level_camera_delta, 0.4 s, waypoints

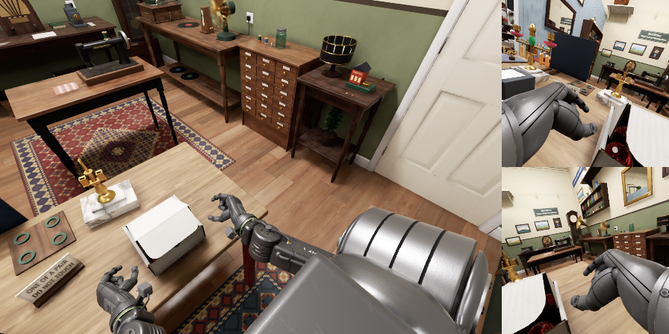R -112 556 382, -84 49 23, 9 -30 95, 26, tips 12 13 104, 13 66 106, 6 36 63, -8 33 56, -18 33 50. L -306 570 211, -9 51 86, 99 14 3, 12, tips 12 -22 104, 13 -57 105, 5 -37 62, -8 -34 55, -18 -33 50. Base. Head -43 45. Camera 692, 0 71 71, 100 0 0

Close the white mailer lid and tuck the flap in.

R491463479531490476500t500500500i499500500m500500500l500500500 L485494506479527498501t500501500i500501500m500500500l500500500
